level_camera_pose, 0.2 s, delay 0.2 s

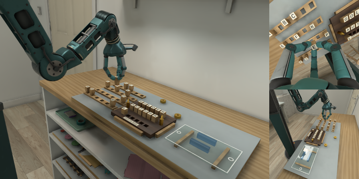R -62 273 818, 12 99 -10, -25 -7 -96, 17, tips 0 -18 152, 14 8 151, -13 8 152. Base. Camera 402, 2 37 93, 100 -6 0
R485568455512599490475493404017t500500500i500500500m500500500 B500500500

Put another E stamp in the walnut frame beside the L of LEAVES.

R493568430511599490475493403002t500507497i496496498m506493497
